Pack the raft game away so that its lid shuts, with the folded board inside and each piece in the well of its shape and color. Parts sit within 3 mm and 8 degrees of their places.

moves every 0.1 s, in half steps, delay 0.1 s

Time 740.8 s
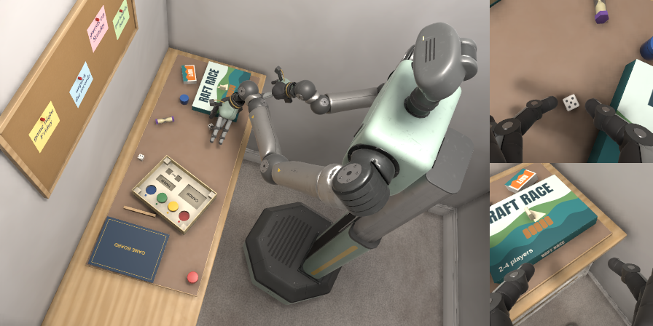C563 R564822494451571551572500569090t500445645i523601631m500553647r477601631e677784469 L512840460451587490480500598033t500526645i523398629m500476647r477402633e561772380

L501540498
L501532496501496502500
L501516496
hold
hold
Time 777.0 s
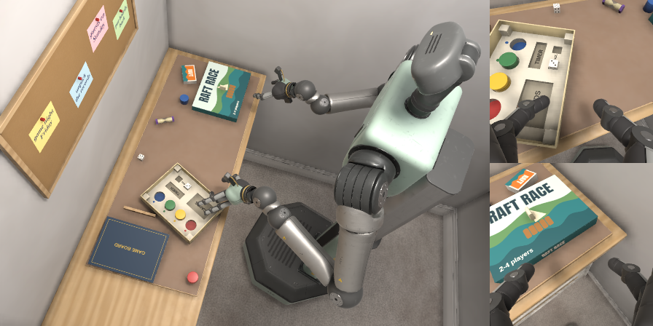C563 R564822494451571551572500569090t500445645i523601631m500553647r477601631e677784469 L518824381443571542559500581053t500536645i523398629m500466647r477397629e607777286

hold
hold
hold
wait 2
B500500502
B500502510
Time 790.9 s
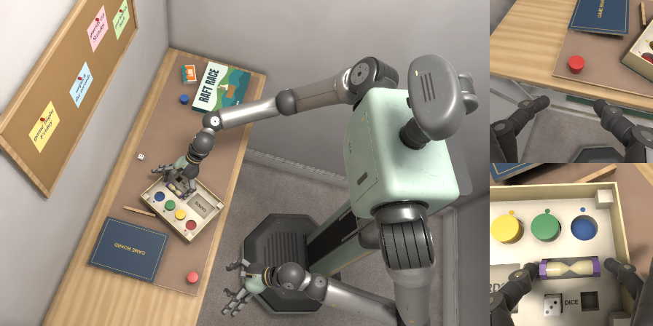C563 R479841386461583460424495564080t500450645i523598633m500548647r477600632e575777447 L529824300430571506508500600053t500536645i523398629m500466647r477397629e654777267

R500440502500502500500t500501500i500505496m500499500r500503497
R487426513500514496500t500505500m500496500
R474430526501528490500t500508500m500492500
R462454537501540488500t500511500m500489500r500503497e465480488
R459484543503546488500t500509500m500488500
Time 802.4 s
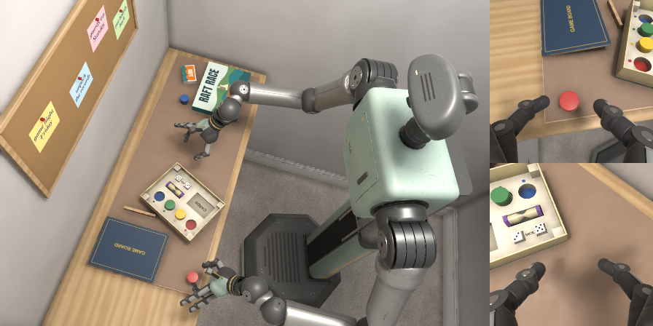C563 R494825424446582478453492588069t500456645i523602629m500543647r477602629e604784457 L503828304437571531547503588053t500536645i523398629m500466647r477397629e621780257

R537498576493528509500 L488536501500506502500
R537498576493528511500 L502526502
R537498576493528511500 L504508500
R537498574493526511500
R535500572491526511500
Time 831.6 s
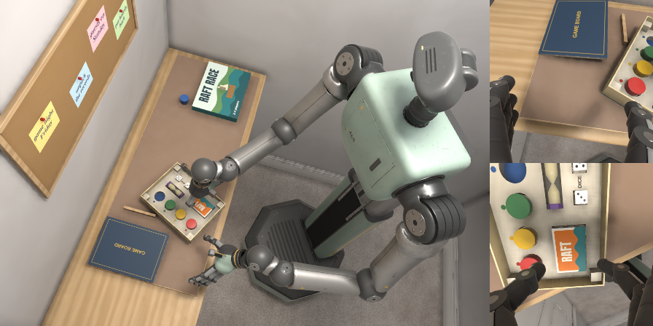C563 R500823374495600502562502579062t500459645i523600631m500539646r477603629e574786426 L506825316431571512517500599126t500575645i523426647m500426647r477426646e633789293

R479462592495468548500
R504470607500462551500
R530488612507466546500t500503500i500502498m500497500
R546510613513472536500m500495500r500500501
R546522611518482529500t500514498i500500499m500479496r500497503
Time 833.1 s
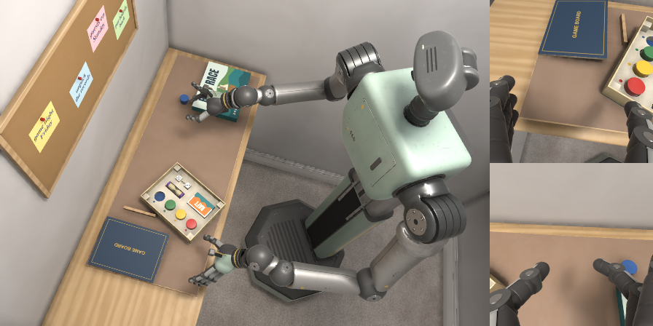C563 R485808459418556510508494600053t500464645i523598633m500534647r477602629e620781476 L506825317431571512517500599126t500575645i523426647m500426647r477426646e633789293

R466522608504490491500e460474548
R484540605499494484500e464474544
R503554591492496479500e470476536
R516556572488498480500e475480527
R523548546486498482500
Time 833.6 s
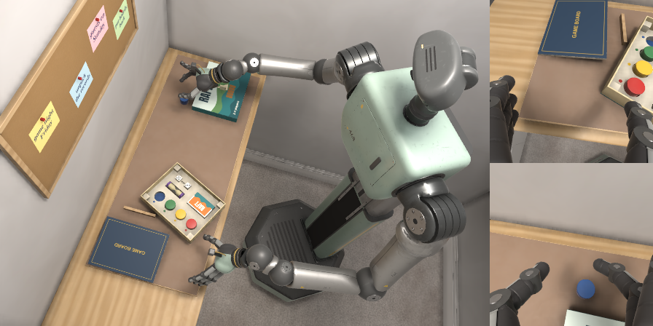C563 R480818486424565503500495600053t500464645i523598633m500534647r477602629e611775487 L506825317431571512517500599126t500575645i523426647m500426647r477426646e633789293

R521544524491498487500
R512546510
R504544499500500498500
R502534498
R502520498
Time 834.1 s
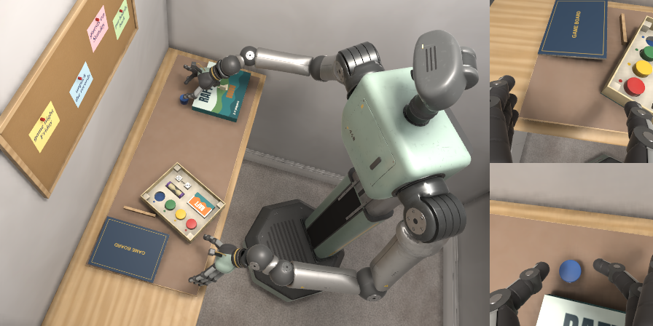C563 R482831491429571499499501600053t500464645i523598633m500534647r477602629e610775486 L506825317431571512517500599126t500575645i523426647m500426647r477426646e633789293

hold
R502498500
R504498499
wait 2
R502496498
R501496496
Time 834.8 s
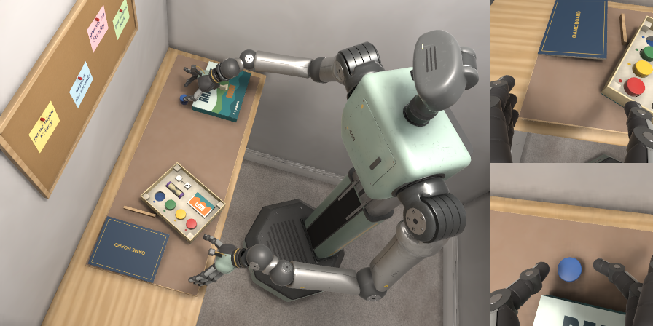C563 R483833491429571499499500600053t500464645i523598633m500534647r477602629e610775486 L506825317431571512517500599126t500575645i523426647m500426647r477426646e633789293

hold
hold
hold
R499520494
R494544491
R497550493
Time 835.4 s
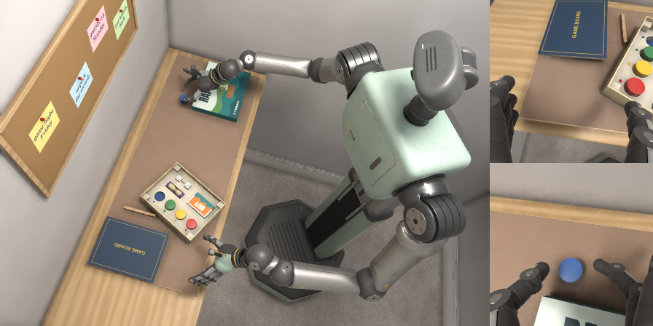C563 R482837490429571499499501600053t500464645i523598633m500534647r477602629e608777484 L506825317431571512517500599126t500575645i523426647m500426647r477426646e633789293

R499540496
R504522499
hold
hold
R502498498t500502500m500498500
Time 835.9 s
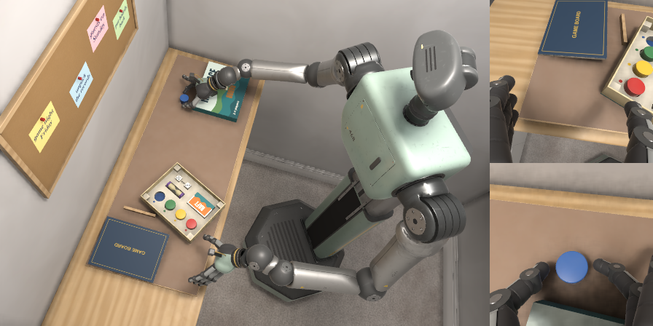C563 R481844490429571499499500600053t500464645i523598633m500534647r477602629e607778482 L506825317431571512517500599126t500575645i523426647m500426647r477426646e633789293

Rt500505500m500495500
Rt500509500m500491500
Rt500511500m500489500
Rt500503499m500496499
Rt500504499i500502498m500495499r500496503
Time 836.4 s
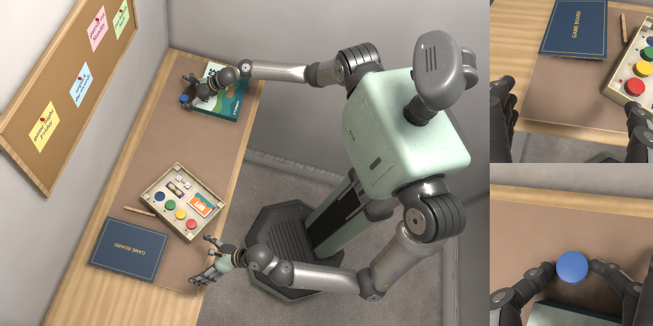C563 R481844490429571499499500600036t500472645i523598633m500526647r477602629e607778482 L506825317431571512517500599126t500575645i523426647m500426647r477426646e633789293

Rt500504499i500501499m500495499r500495504
Ri500500499r500495504
Ri500501499
Ri500501499r500497503
Rr500497503
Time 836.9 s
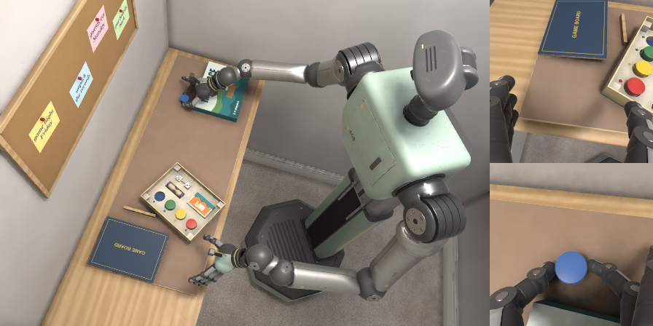C563 R481844490429571499499500600034t500473645i523595636m500525647r477597633e607778482 L506825317431571512517500599126t500575645i523426647m500426647r477426646e633789293

Rr500496503
hold
R502492500
R502466500e503490514
R501438496e508486519
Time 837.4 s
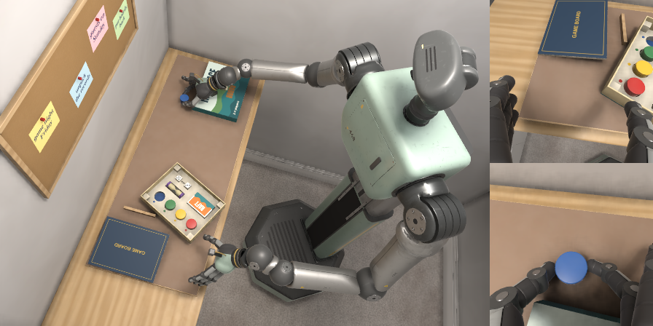C563 R481841490429571499499500600034t500473645i523594636m500525647r477593637e607777483 L506825317431571512517500599126t500575645i523426647m500426647r477426646e633789293

R501420482e507490515
R498418460502502500500e503498506
R492440428502504500500e495510487
R487472403502504500500e490520469
R485490391502506502500e484526460
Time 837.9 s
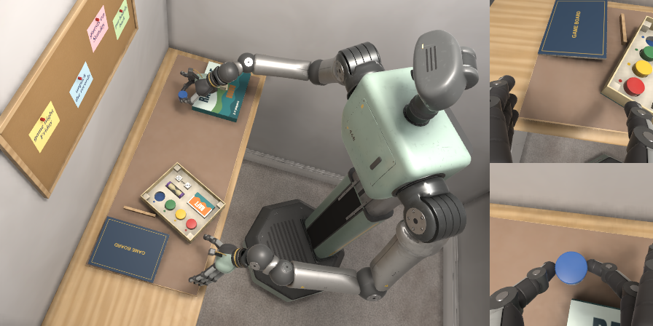C563 R479825476429571501501499600034t500473645i523594636m500525647r477593637e608778482 L506825317431571512517500599126t500575645i523426647m500426647r477426646e633789293

R487496390504506501500e482524461
R487498388504504499500e476522462
R488498392502504500500e467516468
R489498390502504502500e460512473
R487498392504506501500e451508477
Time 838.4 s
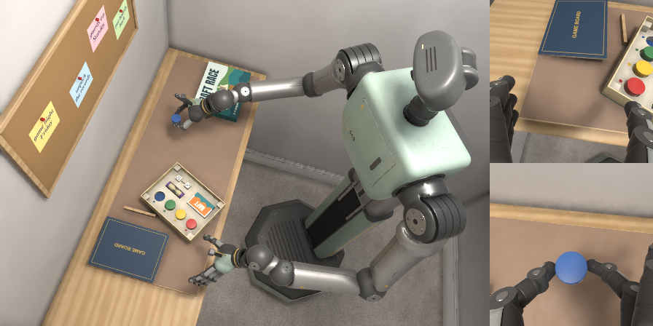C563 R475825443430571507506496600034t500473645i523594636m500525647r477593637e601783473 L506825317431571512517500599126t500575645i523426647m500426647r477426646e633789293

R487498390e436504476
R485498391502506500500e428498473
R487498390502506500500
R487496390504504501500
R487496390504504501500
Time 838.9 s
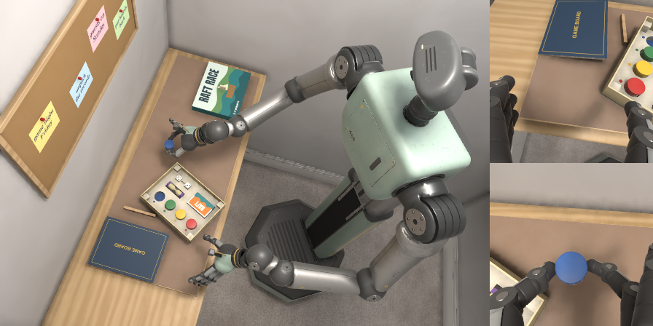C563 R471825417430571512511493599034t500473645i523594636m500525647r477593637e581783464 L506825317431571512517500599126t500575645i523426647m500426647r477426646e633789293

R487496390502506500500e414486435
R489498390502506500500e419484426
R487498390502504500500e428484414
R488502394502504500500
R489504398502504500500
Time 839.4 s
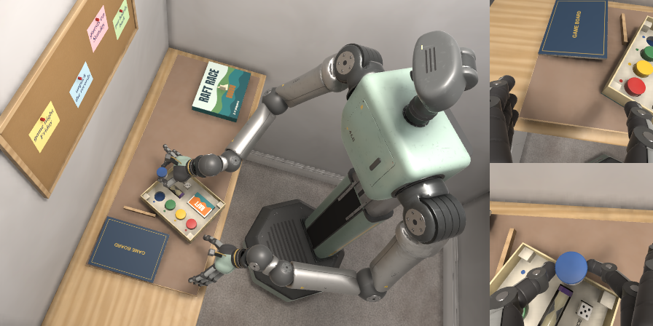C563 R466826385431570518516491598034t500473645i523594636m500525647r477593637e561779444 L506825317431571512517500599126t500575645i523426647m500426647r477426646e633789293

R495516430502504500500
R499524462
R502520487
hold
hold
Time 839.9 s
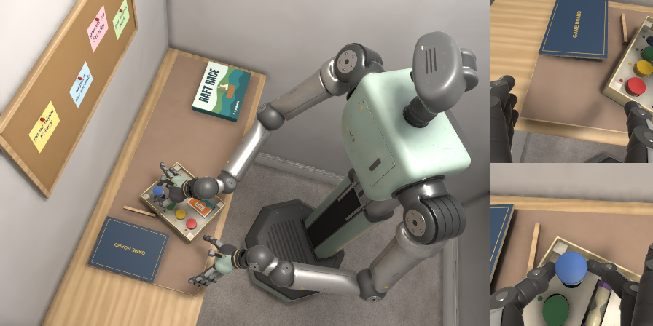C563 R465830377432570520518490598034t500473645i523594636m500525647r477593637e559778432 L506825316431571512517500599126t500575645i523426647m500426647r477426646e633789293

hold
hold
hold
hold
R503498504
hold
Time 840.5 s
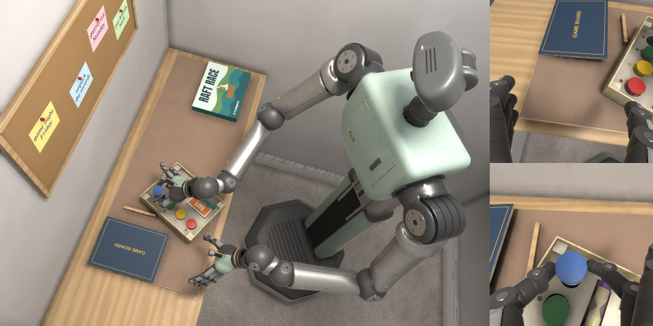C563 R465830377432570519517490598034t500473645i523594636m500525647r477593637e559778432 L506825316431571512517500599126t500575645i523426647m500426647r477426646e633789293

hold
hold
R504516499
R504532499
R504536501t500502500m500494498
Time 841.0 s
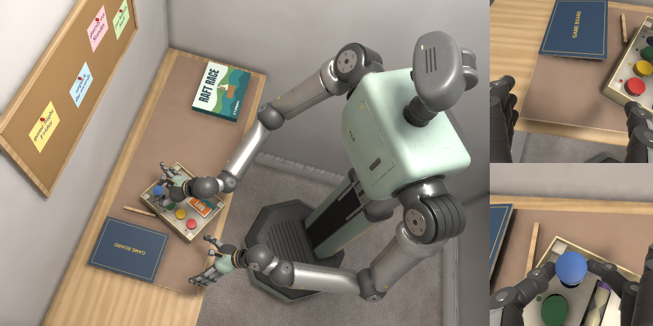C563 R466833377432570519517490598034t500473645i523594636m500525647r477593637e561779431 L506825317431571512517500599126t500575645i523426647m500426647r477426646e633789293

R502526502
R504516501
hold
hold
Rm500496499
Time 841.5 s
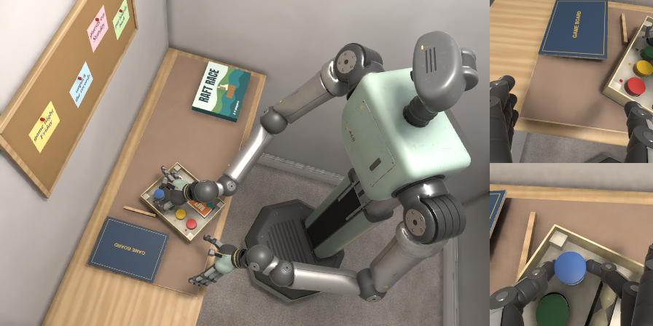C563 R466838377432570519518490598034t500472645i523594636m500524646r477593637e562780429 L506825316431571512517500599126t500575645i523426647m500426647r477426646e633789293

R500498502
R500500502
R500502502
R502512502
R502520502
R502514502e499500496
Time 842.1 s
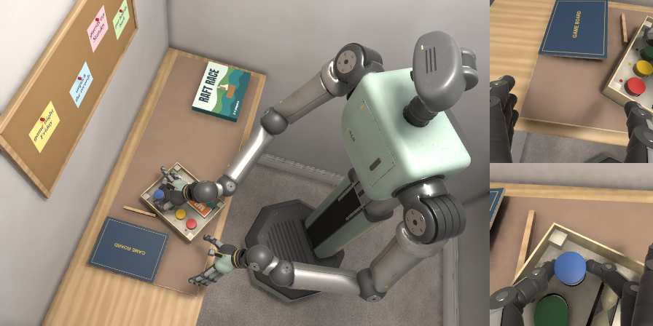C563 R466841377432570520518490598034t500472645i523594636m500524646r477593637e563780428 L506825316431571512517500599126t500575645i523426647m500426647r477426646e633789293

R502502502
hold
R502498502
Ri500502498m500497499
Rt500501500i500501499m500499500
Rt500499500i500501500m500501500
hold
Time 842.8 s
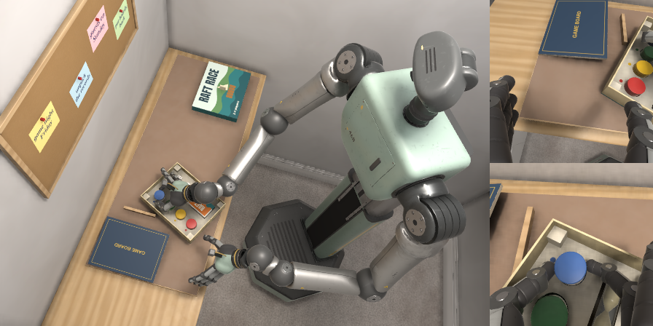C563 R466841377432570519518490598035t500472645i523592638m500525646r477593637e562780429 L506825316431571512517500599126t500575645i523426647m500426647r477426646e633789293

Rt500498500m500501500
Ri500501499m500501500
Rt500496500m500503500
Rt500497500i500501499
hold
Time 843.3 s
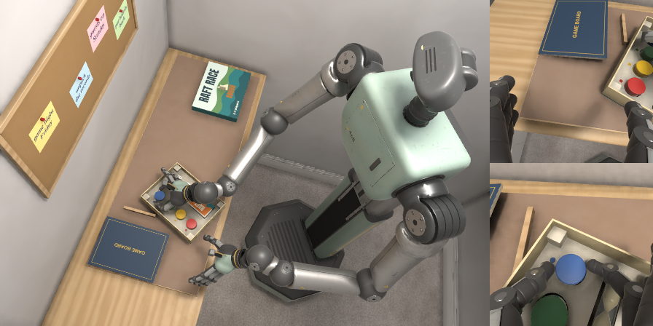C563 R466841377432570519518490598042t500469645i523594636m500528646r477593637e562780429 L506825316431571512517500599126t500575645i523426647m500426647r477426646e633789293

hold
hold
Rt500499500
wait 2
R502468502t500499500
R502438500502496500500
R501420496515482491500t500500499i500504498r500505497
R505424493528464485500t500501500i500505496r500507495
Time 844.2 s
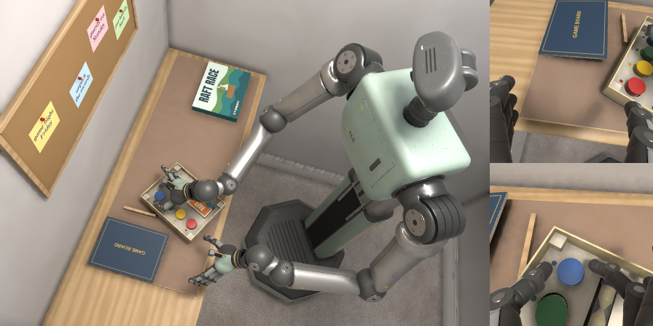C563 R466831377432571519511485598043t500468645i523596635m500529646r477594636e559778433 L506825316431571512517500599126t500575645i523426647m500426647r477426646e633789293

R506444489539446480500i500506495m500501500r500507494
R508472486546432477500r500504496
R507486484546428477500r500504496
R509488484546426477500r500504496
R509488484545424479500i500504496r500504496
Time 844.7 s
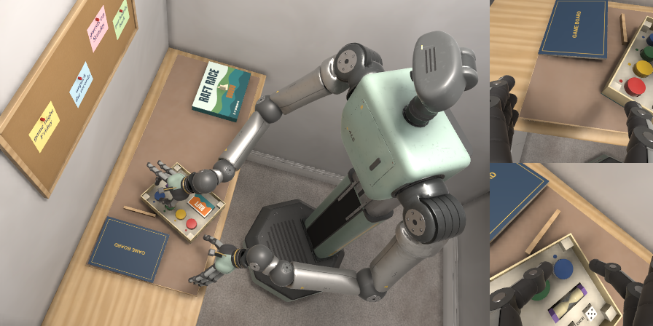C563 R467823373438577511457454578043t500469645i523599633m500529646r477598633e558777438 L506825317431571512517500599126t500575645i523426647m500426647r477426646e633789293

R509486484543420482500e505504495
R509486484542420484500e504502491
R509488484540420484500i500502498e502502481
R509488482538420487500
R509488484537418489500r500504496
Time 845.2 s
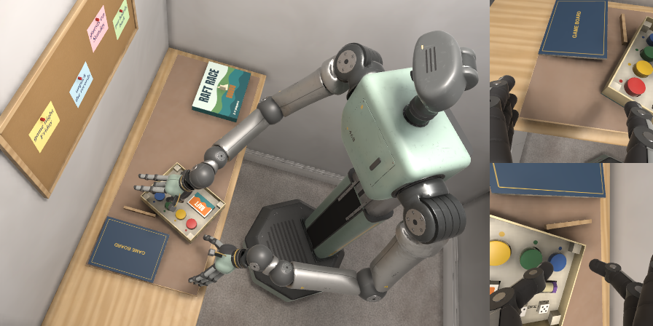C563 R469819368447585499415447497043t500469645i523598634m500529646r477598634e559778436 L506825317431571512517500599126t500575645i523426647m500426647r477426646e633789293

R509488484535414491500i500502498
R509488484533414494500
R509486484530416498500
R509486482528414499500
R507488484529414501500r500504497e464472484
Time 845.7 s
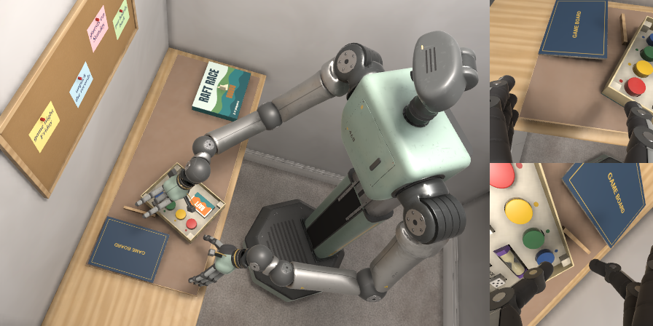C563 R471817363455589488442461429043t500469645i523596635m500529646r477597634e556776430 L506825316431571512517500599126t500575645i523426647m500426647r477426646e633789293

R507488484527414503500e456464494
R508486486525414505500
R510486486523412506500r500504496
R510488486520412508500
R507488484518412511500r500504497
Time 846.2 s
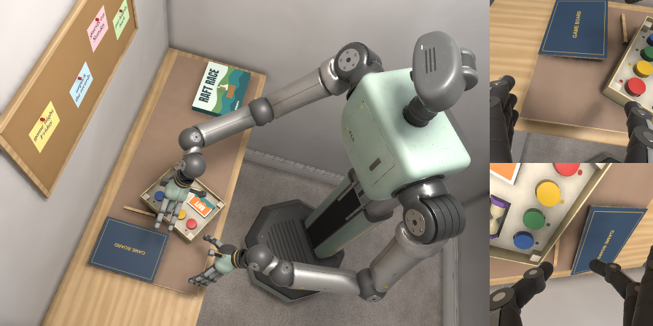C563 R473814358465591477517482403043t500469645i523596635m500529646r477600632e546767431 L506825316431571512517500599126t500575645i523426647m500426647r477426646e633789293

R507488484517414513500
R507486484515414515500
R510486486512414518500r500501499
R508486486510412520500e481476508
R507486484508412523500
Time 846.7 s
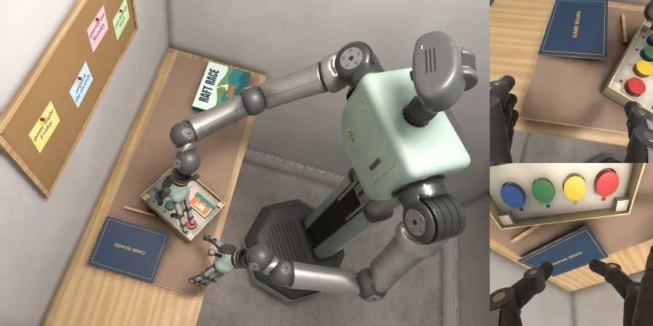C563 R475811353477590464588504454043t500469645i523596635m500529646r477603629e539758435 L506825317431571512517500599126t500575645i523426647m500426647r477426646e633789293

R509488484509412525500
R507486484505414527500
R509486482504414530500
R509488484502414532500
R507488484500416533500
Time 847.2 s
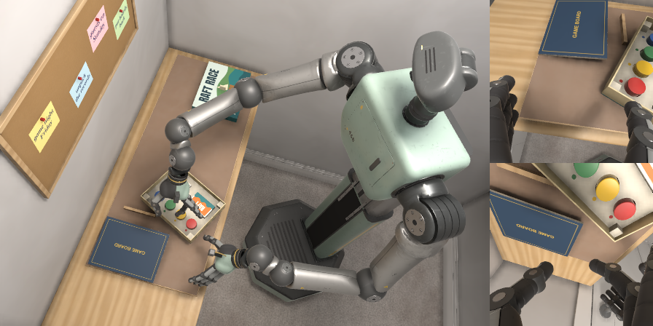C563 R477808348487588454590530532043t500469645i523596635m500529646r477602629e534752437 L506825316431571512517500599126t500575645i523426647m500426647r477426646e633789293

R508488486497414535500
R507488484495416538500
R507488484493418540500e491484496
R509488484493422538500
R510488486493432536500
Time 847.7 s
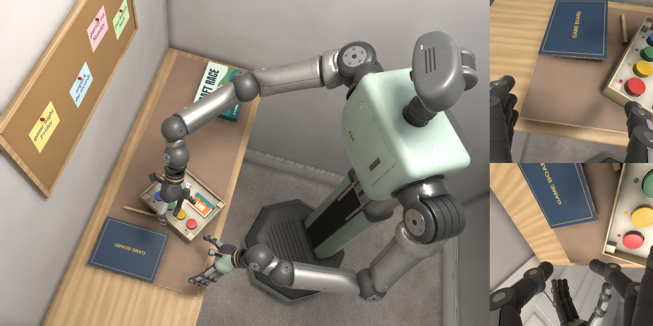C563 R479805344496583444536553577043t500469645i523596635m500529646r477602629e531746438 L506825317431571512517500599126t500575645i523426647m500426647r477426646e633789293

R508490488492444532500
R505494495496466519500
hold
hold
hold
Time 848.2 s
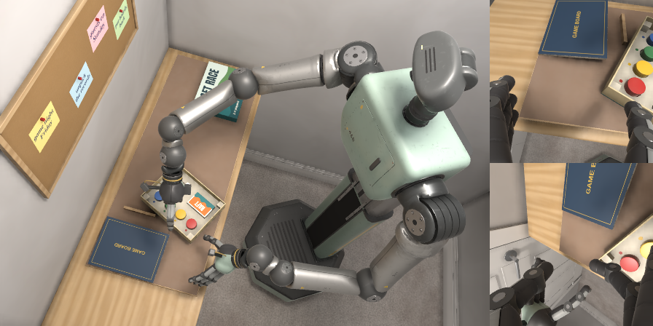C563 R480804342501580440499560580043t500469645i523596635m500529646r477602629e530744438 L506825317431571512517500599126t500575645i523426647m500426647r477426646e633789293

hold
B501501499
B506506493
B515515481
B526525467
B535533457
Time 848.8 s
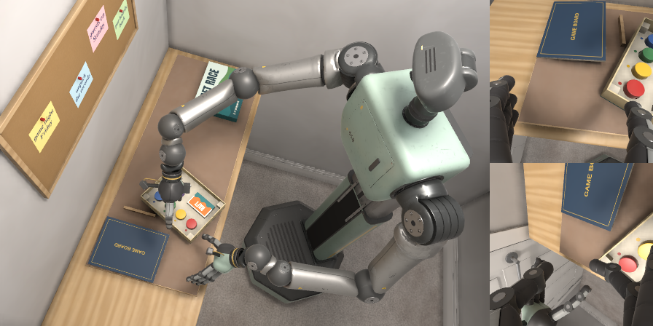C563 R474803345497580440503560580043t500469645i523596635m500529646r477602629e529744436 L499824318431571515522501597126t500575645i523426647m500426647r477426646e624789286

B541538451
B543540448
B540537451
B533531459
B524523469
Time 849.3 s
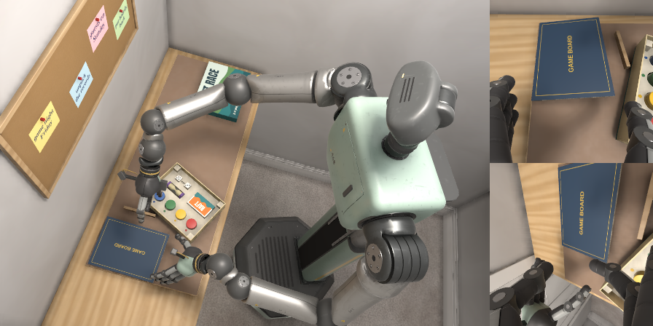C563 R454805348488581442517559579043t500469645i523596635m500529646r477602629e525744432 L474825318435571527538500593126t500575645i523426647m500426647r477426646e592789266

B514513481
hold
hold
hold
hold
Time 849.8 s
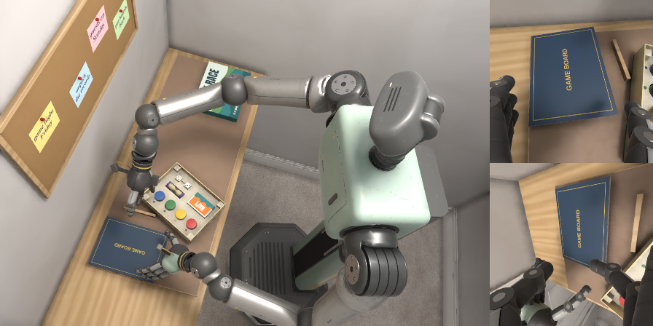C563 R451804353485580442520560578043t500469645i523596635m500529646r477602629e524744432 L469824321436571530542500591126t500575645i523426647m500426647r477426646e586789264

hold
hold
hold
hold
hold
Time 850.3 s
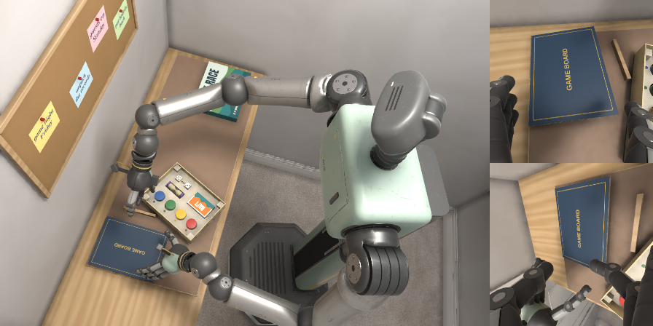C563 R450804352485580442520559578043t500469645i523596635m500529646r477602629e524744431 L469825320436571530542500591126t500575645i523426647m500426647r477426646e586789264

hold
Rt500498501i500508494m500502501r500499501
Rt500489503i500501499m500512503r500493506
Rt500473504i500490507m500525504r500483512
Rt500461500i500478513m500538500r500476515
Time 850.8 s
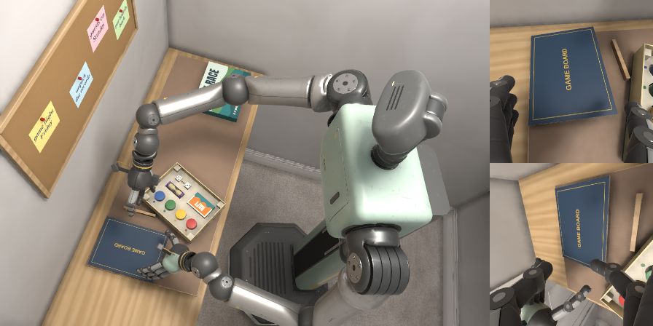C563 R450804352485580442520559578062t500460648i523597634m500540650r477596634e524744431 L469825320436571530542500591126t500575645i523426647m500426647r477426646e586789264

Rt500464497i500478512m500530498r500478512
Rm500521496
Rt500487496i500493503m500511497r500493503
hold
Rt500498499
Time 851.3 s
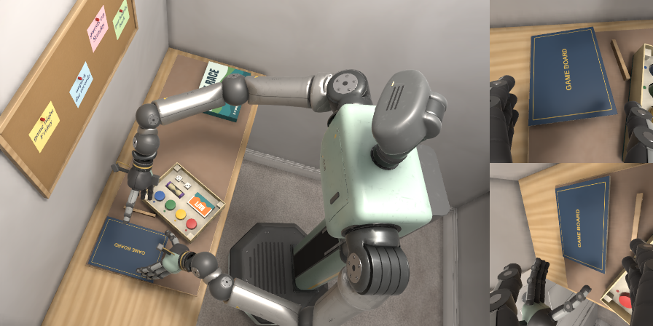C563 R450804352485580442520560578126t500426646i523575646m500573647r477575646e524744431 L469825321436571530542500591126t500575645i523426647m500426647r477426646e586789264

R502510499t500502499i500496500m500497499r500496500 L496490497503498501500t500497500i500503500m500503500r500504500
R504538498t500506500i500493500m500493500r500493500 L482470491508496498500t500493500i500507500m500507500r500507500
R504566498t500509500i500490500m500490500r500490500 L464460482516494497500t500490500i500509500m500510500r500510500
R502586499t500510500i500490500m500489500r500490500 L444464472527490496500t500489500i500510500m500510500r500510500
R501588497t500510500i500490500m500489500r500489500 L432474466532488493500t500490500i500510500m500510500r500511500
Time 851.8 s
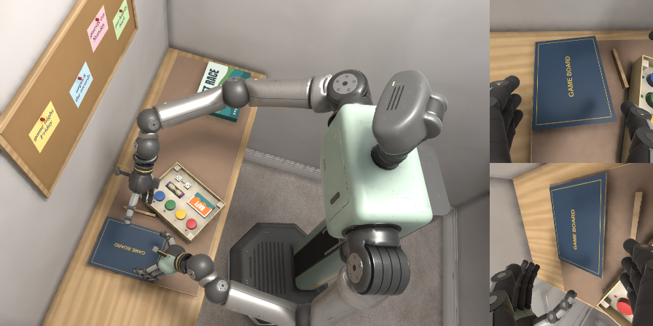C563 R450814352485580442520560578116t500432645i523566647m500565647r477566647e525748428 L463819318436569533539491592116t500568645i523434647m500435647r477435647e580789268

R503570496t500508500i500489500m500489500r500489500 L429486464534488492500t500492500i500511500m500511500r500511500
R504542498t500506500i500489500m500489500r500489500 L428498462534488492500t500494500i500510500m500511500r500511500e434480506
R506516499t500506500i500489500m500488500r500489500 L431508463534488492500t500495500i500510500m500511500r500511500
R504502500t500507499i500489500m500488500r500489500 L436522465531488491500t500494500i500510500m500511500r500512500
Rt500508499i500489500m500488500r500488500 L447544473528492493500t500493500i500511500m500511500r500512500
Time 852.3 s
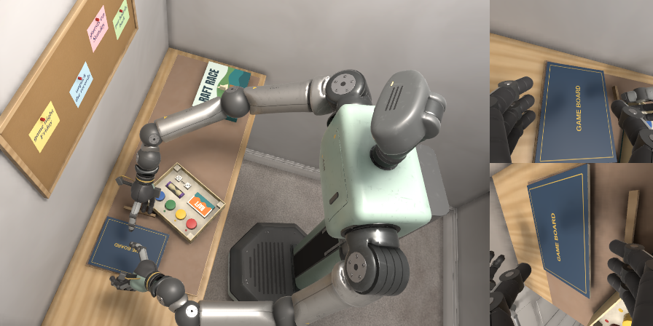C563 R450828351485580442520560578086t500443646i523548647m500547647r477548647e526751425 L442819307436560548525457587087t500557646i523451647m500452647r477452647e563784271

Rt500508499i500489500m500488500r500488500 L461554479520494495500t500492500i500511500m500511500r500512500
Rt500509500i500488500m500488500r500488500 L480550487510496497500t500491500i500511500m500511500r500512500
Rt500510500i500488500m500488500r500488500 L496534495t500490500i500511500m500512500r500512500
Rt500511500i500488500m500488500r500488500 L503514501500498500500t500490500i500512500m500512500r500512500
Rt500510500i500488500m500488500r500488500 Lt500490500i500512500m500512500r500512500
